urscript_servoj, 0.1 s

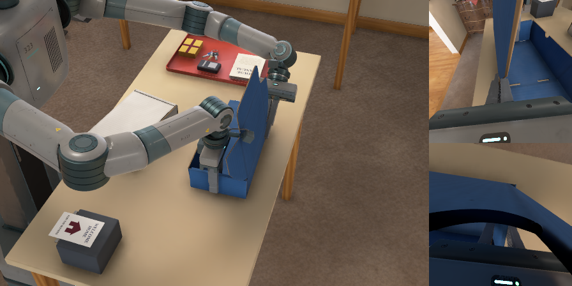R joints 91 25 -98 84 92 -82 58, 677 -117 24, 0 1 -100, 2 -100 -1, 27. L joints 69 30 -66 57 121 -71 -76, 761 106 36, 0 -82 -57, -100 0 0, 3. Torso joints 586. Base. Camera 967 -1016 1106, -22 68 -70, 95 30 -1
servoj([1.5964, 0.4320, -1.7096, 1.4648, 1.6120, -1.4371, 1.0120]) # right
rq_move(201) # right
servoj([1.2062, 0.5164, -1.1567, 0.9984, 2.1037, -1.2399, -1.3207]) # left
rq_move(250) # left
set_torso([0.586])
set_base([0.000, 0.000, 0.0000])

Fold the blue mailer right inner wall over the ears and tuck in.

servoj([1.5993, 0.4363, -1.7114, 1.4686, 1.6063, -1.4403, 1.0209]) # right
rq_move(209) # right
servoj([1.2082, 0.5093, -1.1601, 0.9893, 2.1028, -1.2532, -1.3305]) # left
rq_move(255) # left
set_base([0.000, 0.000, -0.0003])
